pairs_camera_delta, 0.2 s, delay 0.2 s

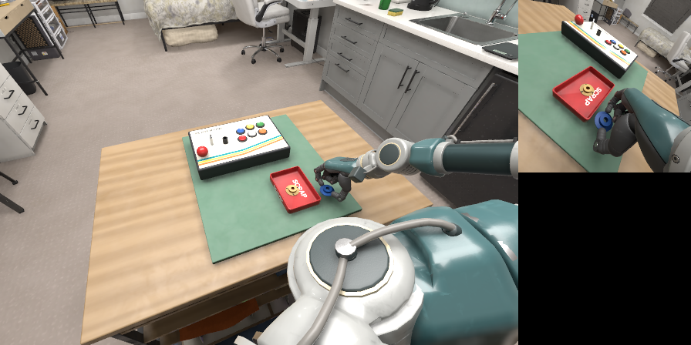R 189 52 655, -15 74 66, -55 -62 56, 19, tips 17 22 107, 17 69 109, 6 44 67, -10 40 60, -21 40 54. Head -56 47. Camera 558, 0 -68 -74

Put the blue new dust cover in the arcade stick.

position x=-85 y=-53 z=+6 rotation rx=-0.2 ry=-1.6 rz=-2.4 grip=-15 thumb thumb_x=+0 thumb_y=+2 thumb_z=-1 index index_x=+1 index_y=-6 index_z=-2 middle middle_x=+0 middle_y=+0 middle_z=-3 ring ring_x=+0 ring_y=+1 ring_z=-1 little little_x=+0 little_y=+1 little_z=-2
